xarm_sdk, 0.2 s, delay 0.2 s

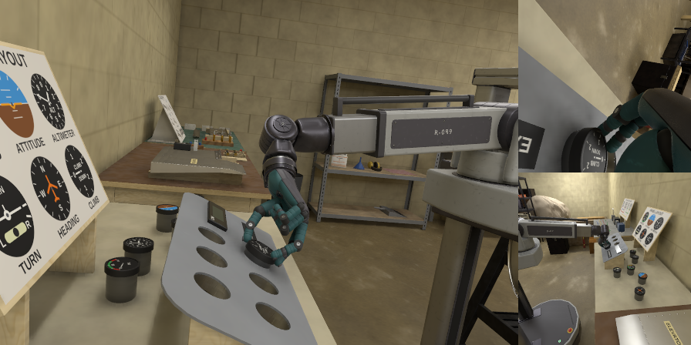R 670 15 122, 72 25 -64, -56 76 -34, 48, tips 15 15 122, 25 82 123, 6 73 122, -7 29 64, -17 31 57. Base. Camera 1009 572 368, -48 -86 -18, -88 47 11
arm.set_servo_cartesian([670.1, 15.0, 121.9, -152.4, 43.4, -123.6])
arm.set_gripper_position(434)
arm.move_thumb(15.1, 15.0, 122.1)
arm.move_index(24.7, 81.8, 123.1)
arm.move_middle(6.3, 73.4, 122.4)
arm.move_ring(-7.4, 28.6, 64.2)
arm.move_little(-16.7, 31.0, 56.5)
base.move(0.0, 0.0, 0.0)

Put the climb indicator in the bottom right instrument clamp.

arm.set_servo_cartesian([670.2, 14.7, 120.4, -152.3, 43.3, -123.6])
arm.set_gripper_position(444)
arm.move_thumb(15.1, 14.0, 122.1)
arm.move_index(24.7, 83.3, 123.0)
arm.move_middle(6.3, 74.5, 122.4)
arm.move_ring(-7.4, 28.6, 65.2)
arm.move_little(-16.7, 31.1, 57.5)
base.move(0.0, -0.1, 0.0)
